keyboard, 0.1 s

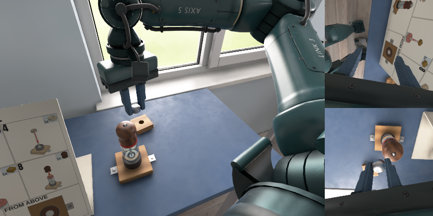R -66 243 297, 0 100 0, -81 1 -59, 24. L -287 283 67, 1 100 -1, -30 1 96, 66. Base. Head -35 40. Camera 466, 0 64 77, 100 0 0

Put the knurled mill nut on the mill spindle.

R> a8 f4 s4 q2 x9
